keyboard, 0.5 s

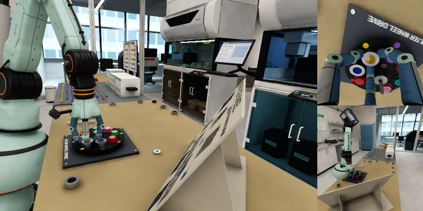R -220 287 553, 1 100 0, -29 1 96, 28, tips 0 -22 145, 20 12 145, -17 11 144. Base. Camera 328, 1 27 96, 100 -4 0

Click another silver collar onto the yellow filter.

> r14 x13 thumb 0 -26 15 index 30 18 23 middle -29 17 24
